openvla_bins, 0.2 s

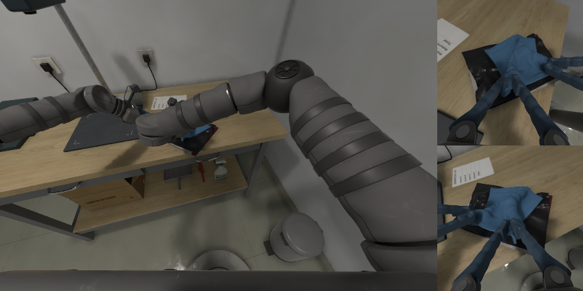R -163 -64 654, 4 -8 100, 100 4 -4, 3. L -262 -105 691, 59 19 78, 53 63 -56, 4. Camera 525, 0 -67 -74

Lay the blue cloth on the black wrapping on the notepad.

124 145 135 128 128 128 3 123 145 136 127 127 129 12
